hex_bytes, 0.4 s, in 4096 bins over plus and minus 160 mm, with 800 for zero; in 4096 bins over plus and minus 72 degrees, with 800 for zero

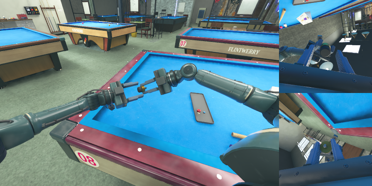R 22 314 470, -87 48 14, 29 71 -64, 29. L -6 312 457, 91 0 41, -35 -49 80, 58. Base. Head -24 36. Camera 554, 0 59 81, 100 0 0

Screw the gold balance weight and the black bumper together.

8047F37FD8538077ADFFF80A8077FD7FB7FE2B279B800800800800800
